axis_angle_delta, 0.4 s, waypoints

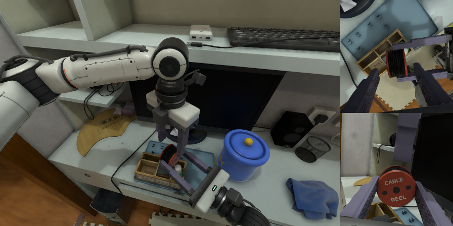R 392 71 189, 50 86 0, 86 -50 0, 67. L 395 78 253, 0 0 -100, -50 -87 0, 66. Base. Head 14 42. Camera 151 20 607, 72 18 -67, 24 -97 0

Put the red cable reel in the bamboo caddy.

right position: 0.0 0.0 0.0; rotation: -0.72 0.53 0.44 0.1; gripper: 5.7
left position: 0.1 0.0 -2.9; rotation: -0.92 -0.32 -0.24 0.1
base: 0.0 0.0 0.0
